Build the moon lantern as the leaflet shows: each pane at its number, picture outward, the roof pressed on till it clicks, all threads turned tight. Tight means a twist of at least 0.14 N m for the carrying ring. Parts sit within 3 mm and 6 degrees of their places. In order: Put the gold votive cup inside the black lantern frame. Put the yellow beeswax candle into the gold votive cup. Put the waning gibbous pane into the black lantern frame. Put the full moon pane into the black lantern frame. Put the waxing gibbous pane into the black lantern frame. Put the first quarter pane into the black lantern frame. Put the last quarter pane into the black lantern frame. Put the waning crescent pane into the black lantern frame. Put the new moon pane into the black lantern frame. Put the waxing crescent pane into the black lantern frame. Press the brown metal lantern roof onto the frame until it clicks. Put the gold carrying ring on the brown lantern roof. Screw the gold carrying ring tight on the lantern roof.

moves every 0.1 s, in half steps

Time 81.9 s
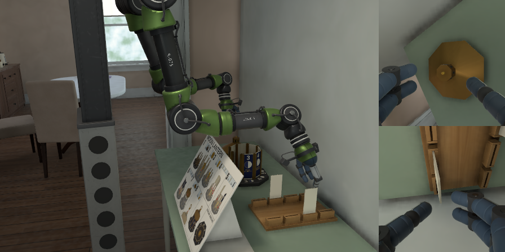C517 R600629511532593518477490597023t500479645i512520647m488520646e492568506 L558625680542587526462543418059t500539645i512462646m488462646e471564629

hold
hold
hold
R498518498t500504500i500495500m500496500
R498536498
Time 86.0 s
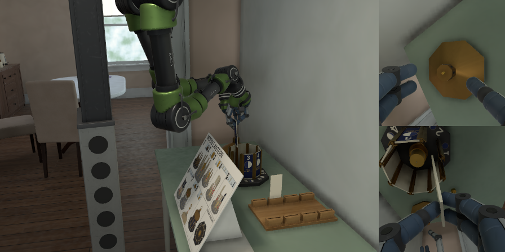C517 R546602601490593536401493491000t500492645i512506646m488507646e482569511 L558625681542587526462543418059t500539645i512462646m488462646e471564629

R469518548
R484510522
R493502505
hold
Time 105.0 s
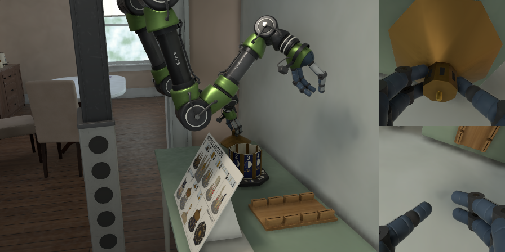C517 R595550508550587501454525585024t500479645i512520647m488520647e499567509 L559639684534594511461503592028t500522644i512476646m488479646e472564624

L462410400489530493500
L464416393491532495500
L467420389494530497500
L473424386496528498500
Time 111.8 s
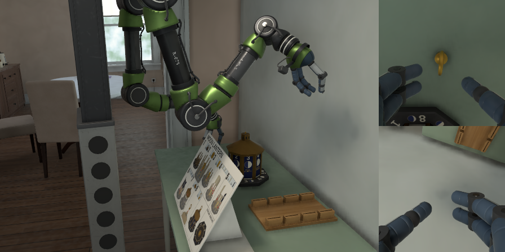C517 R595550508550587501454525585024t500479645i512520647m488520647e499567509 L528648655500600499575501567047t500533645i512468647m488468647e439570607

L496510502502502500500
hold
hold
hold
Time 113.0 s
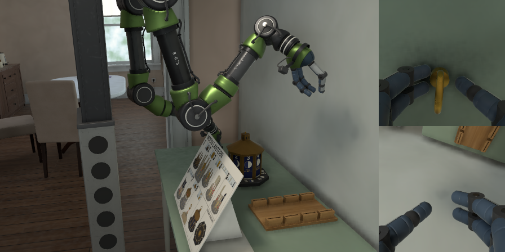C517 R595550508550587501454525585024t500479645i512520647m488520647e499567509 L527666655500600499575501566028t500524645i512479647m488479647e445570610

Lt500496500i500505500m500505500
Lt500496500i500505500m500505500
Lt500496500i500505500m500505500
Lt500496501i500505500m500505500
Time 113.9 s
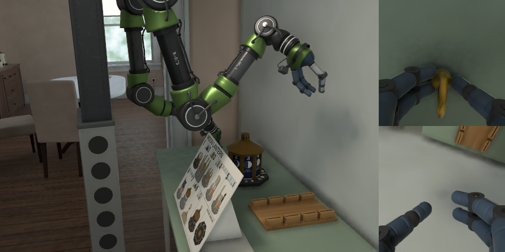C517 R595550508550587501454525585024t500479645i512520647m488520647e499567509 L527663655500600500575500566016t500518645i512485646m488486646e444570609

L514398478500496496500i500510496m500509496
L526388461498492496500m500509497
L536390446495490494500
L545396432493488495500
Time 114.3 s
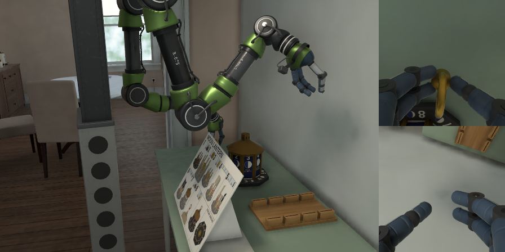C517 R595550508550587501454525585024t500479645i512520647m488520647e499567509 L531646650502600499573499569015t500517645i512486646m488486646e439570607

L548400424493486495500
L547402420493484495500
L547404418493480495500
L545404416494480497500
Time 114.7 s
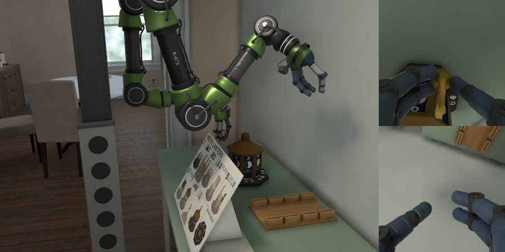C517 R595550508550587501454525585024t500479645i512520647m488520647e499567509 L539630637506600496566499575015t500517645i512486646m488486646e440570608

L545404414496478498500
L546406412498478500500
L550410412500476502500
L558420409503478506500
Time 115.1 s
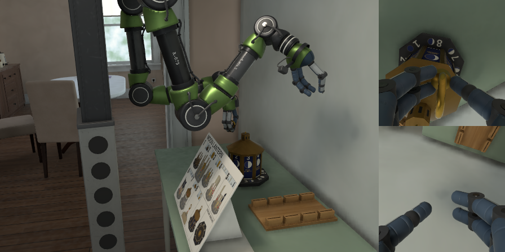C517 R595550508550587501454525585024t500479645i512520647m488520647e499567509 L547614623507600496556500583015t500517645i512485646m488486646e448570609

L564436408505480509500
L561468417505484511500
L551498434505490509500
L531510458503494508500
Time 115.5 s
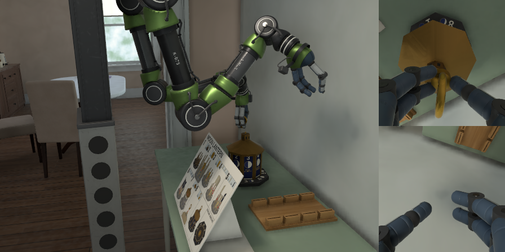C517 R595550508550587501454525585024t500479645i512520647m488520647e499567509 L557608609502600500548500588015t500517645i512486646m488486646e464568607

L514508480
hold
hold
hold
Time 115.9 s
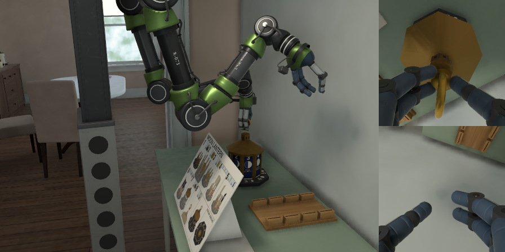C517 R595550508550587501454525585024t500479645i512520647m488520647e499567509 L559609607500600500547500589015t500517645i512486646m488486646e467567605

hold
L498508500498490500500
L498516500496478500500
L498520500496468500500
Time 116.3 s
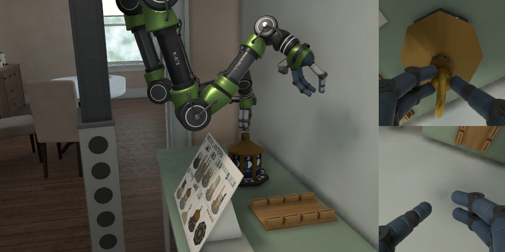C517 R595550508550587501454525585024t500479645i512520647m488520647e499567509 L559610607500600499542501591015t500517645i512486646m488486646e468567605

L498516500498462500500
L496512500500460500500
L498510500500464500500
L498506500500496500500
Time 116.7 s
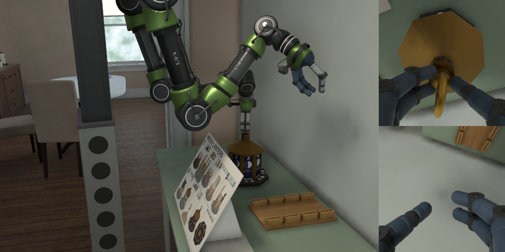C517 R595550508550587501454525585024t500479645i512520647m488520647e499567509 L559613607500600498522502598014t500517644i512486646m488486646e471566605

L498504500500536500500
L498502498500580500500
L498502498500608500500
L498502500500626500500
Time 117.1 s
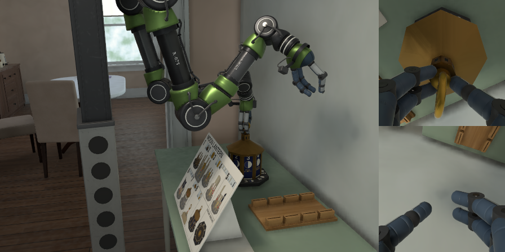C517 R595550508550587501454525585024t500479645i512520647m488520647e499567509 L559613607499600498552502585014t500517644i512485646m488488646e466567606

L498500500500630498500
L498500500500618496500
L498500500500596496500
L498500502500562496500
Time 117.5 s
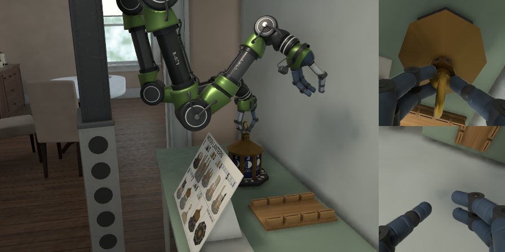C517 R595550508550587501454525585024t500479645i512520647m488520647e499567509 L559613606498600499594503535014t500517644i512485646m488487646e459569608

L498500502500534498500
hold
hold
hold
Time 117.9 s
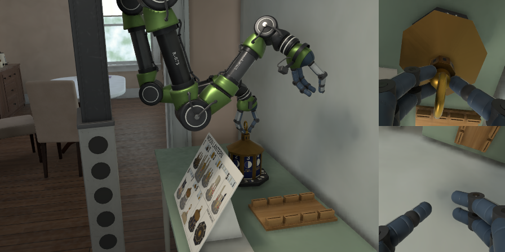C517 R595550508550587501454525585024t500479645i512520647m488520647e499567509 L559613606498600499598502521014t500517644i512485646m488487646e458569609

hold
L498500502502496496500t500495498i500506498m500504498
L496498500503490492500t500501500i500501500m500501500
L496496498504480485500t500502500i500499500m500499500
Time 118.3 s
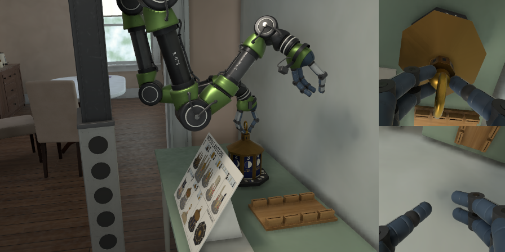C517 R595550508550587501454525585024t500479645i512520647m488520647e499567509 L559613606500600499597500523015t500518644i512485646m488486646e457569609

L493494493506470483500t500503500i500497500m500498500
L494492487510458479500t500503500i500496500m500496500
L496490478511448475500t500508500i500490500m500489500
L497490470517440470500t500515500i500485500m500483500
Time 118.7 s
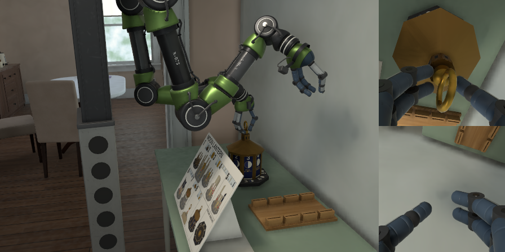C517 R595550508550587501454525585024t500479645i512520647m488520647e499567509 L559612605510599505590488543024t500522645i512480646m488482646e453569608

L498490464520434467500t500512501
L500490462525434469500m500490500
L500488462523440473500
L492492467518458482500
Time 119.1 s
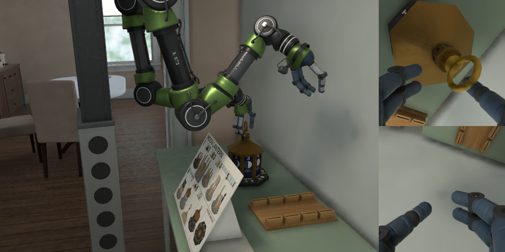C517 R595550508550587501454525585024t500479645i512520647m488520647e499567509 L559610599522595523565468569049t500534646i512468647m488468646e455569605

L483494474
L471498479504490496500
L466500484
L461500492
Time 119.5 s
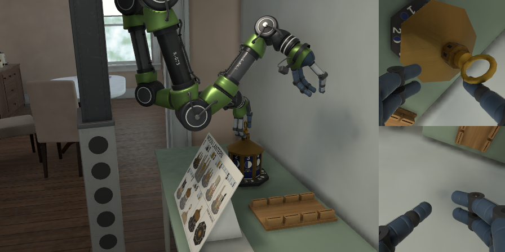C517 R595550508550587501454525585024t500479645i512520647m488520647e499567509 L556610595523592530556462573051t500535646i512467646m488467646e456569604

L460500503
L461500514
L467500524
L475500531t500499499
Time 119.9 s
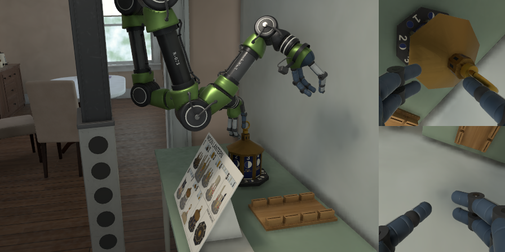C517 R595550507550587501454525585024t500479645i512520647m488520647e499567509 L550610596523593530557462573050t500534646i512467646m488467646e450570606

L484500538
L497500541
L508498537
L522498532500500500500t500502501
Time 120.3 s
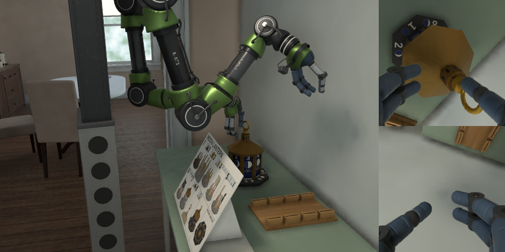C517 R595550508550587501454525585024t500479645i512520647m488520647e499567509 L549610602523593530556462573047t500532644i512467646m488467646e448570608

L531498523t500503501
L536500514
L536500502t500503501
L535498488t500503501
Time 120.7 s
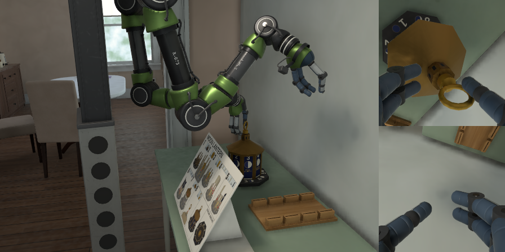C517 R595550508550587501454525585024t500479645i512520647m488520647e499567509 L555610605523593530557462573049t500533645i512467646m488467646e451569607

L530498478t500503501
L521498469
L510500465
L498498462
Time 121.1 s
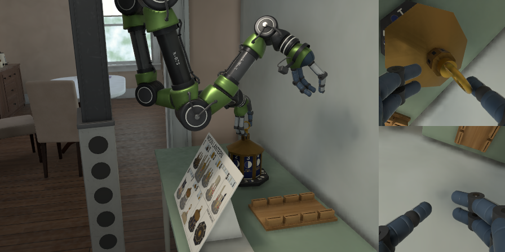C517 R595550508550587501454525585024t500479645i512520647m488520647e499567509 L559610601523593530556462574053t500537646i512467646m488467646e456569604

L488498461t500498499
L476498468t500497499
L467500476t500496499
L460500488t500496499
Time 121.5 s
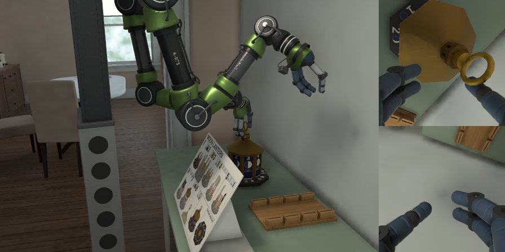C517 R595550508550587501454525585024t500479645i512520647m488520647e499567509 L557610595523593530557462573053t500537646i512467646m488467646e456569604

L458500499t500495499
L461500511
L464500520
L473500531t500498500
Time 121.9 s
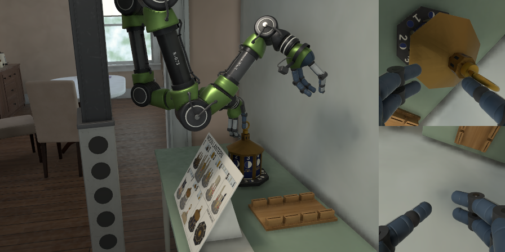C517 R595550507550587501454525585024t500479645i512520647m488520647e499567509 L551610596523593530557462573048t500532645i512467646m488467646e451570606

L482500538
L495500541
L506498538t500502500
L518498532t500503501
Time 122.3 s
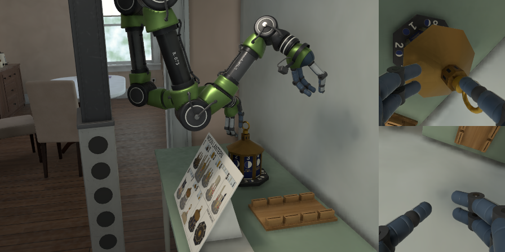C517 R595550508550587501454525585024t500479645i512520647m488520647e499567509 L549610602523593530557463573046t500530645i512467646m488467646e448570608

L529498525t500504501
L534500516t500505501
L537500506t500505501
L532498496t500505500
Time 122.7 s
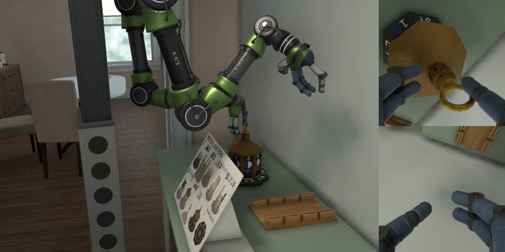C517 R595550508550587501454525585024t500479645i512520647m488520647e499567509 L554610605523593530557462573049t500533646i512467646m488467646e451570607

L525498489t500504500
hold
hold
Lt500499500
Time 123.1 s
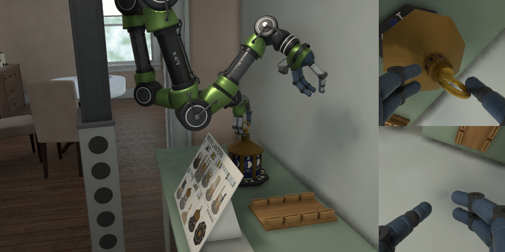C517 R595550508550587501454525585024t500479645i512520647m488520647e499567509 L558610604523593530556462574053t500538646i512467646m488467646e454569606

Lt500498500
Lt500497500
hold
L501498494t500496500
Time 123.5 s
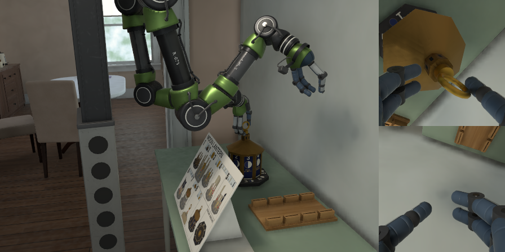C517 R595550508550587501454525585024t500479645i512520647m488520647e499567509 L558610604523593530556462573053t500537646i512467646m488467646e454569606

L505498487t500496500
L507498477t500496500
L507498469t500495499
L500498464
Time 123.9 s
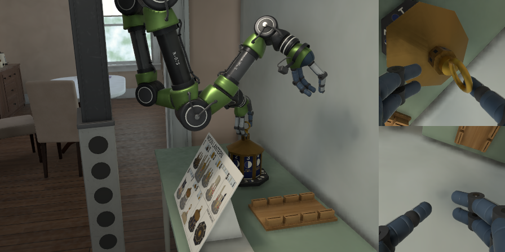C517 R595550508550587501454525585024t500479645i512520647m488520647e499567509 L559610600523593530556462573050t500534646i512467646m488467646e456569604

L492498463
L480498468t500497500
L471498473
L464500484
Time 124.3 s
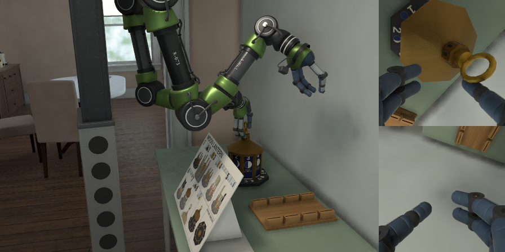C517 R595550508550587501454525585024t500479645i512520647m488520647e499567509 L557610595523593530557462573049t500533646i512467646m488467646e456569603

L459500495t500498500
L459500509
L462500518t500499500
L471500529
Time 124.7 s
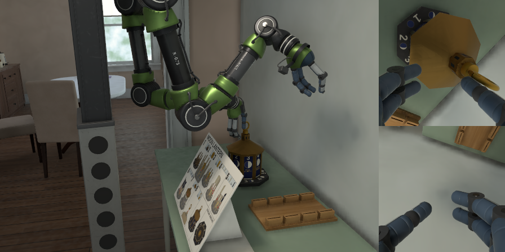C517 R595550507550587501454525585024t500479645i512520647m488520647e499567509 L550610596523593530557462573047t500532646i512467646m488467646e451569606

L480500535t500501500
L490500539
L503500540500500500500t500502500
L514498537t500503500
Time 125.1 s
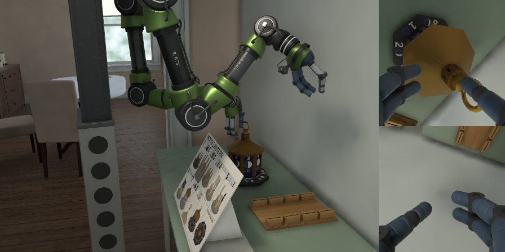C517 R595550508550587501454525585024t500479645i512520647m488520647e499567509 L549610602523593529557463573047t500531645i512467646m488467646e448570608

L525498529
L532498518t500504500
L537500508t500505500
L538500496
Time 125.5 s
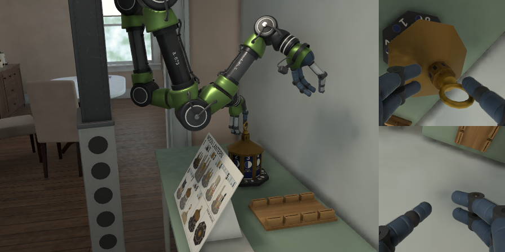C517 R595550508550587501454525585024t500479645i512520647m488520647e499567509 L555610605523593530557463573050t500534645i512467646m488467646e451570607

L532500484t500504500
L525498473
L516498466
L506498461t500499500
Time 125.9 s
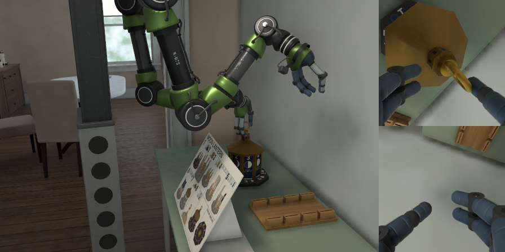C517 R595550508550587501454525585024t500479645i512520647m488520647e499567509 L559610601523593530557462573054t500538645i512467646m488467646e456569605

L493500460t500497500
L482500466
L471498473t500495500
L464498482
